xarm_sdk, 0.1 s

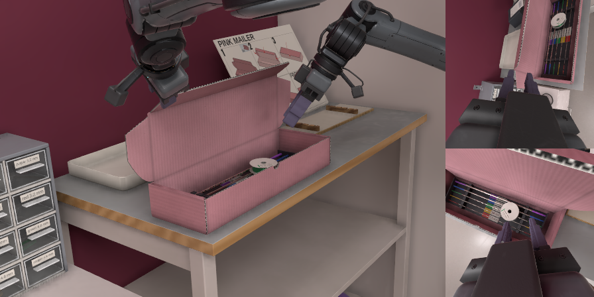R 518 -143 133, 52 23 -82, 41 -91 0, 40. L 584 225 262, 51 -64 -57, -69 9 -72, 26. Base. Camera -26 971 464, 52 -79 -31, -84 -53 -5
right.set_servo_cartesian([518.4, -142.9, 132.5, -179.9, -35.0, 24.1])
right.set_gripper_position(361)
left.set_servo_cartesian([584.0, 224.7, 262.5, -128.5, -23.6, -123.8])
left.set_gripper_position(232)
base.move(0.0, 0.0, 0.0)

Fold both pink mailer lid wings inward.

right.set_servo_cartesian([516.8, -177.4, 149.5, -179.9, -35.0, 33.1])
right.set_gripper_position(254)
left.set_servo_cartesian([591.5, 245.6, 264.6, -138.3, -27.6, -120.0])
base.move(0.0, 0.2, 0.0)
